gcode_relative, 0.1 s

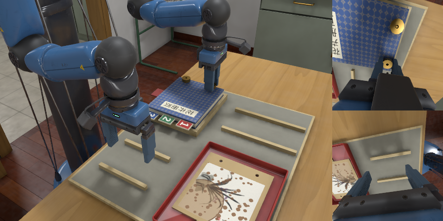R 399 -241 92, 1 0 -100, -100 -2 -1, 93. L 422 128 68, 0 0 -100, -4 100 0, 25. Base. Camera 747 -600 558, -45 66 -60, 84 54 -4

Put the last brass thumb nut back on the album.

T2 G91 G1 X0.0 Y0.0 Z0.0 A0.0 B0.0 C-0.1 S19.3
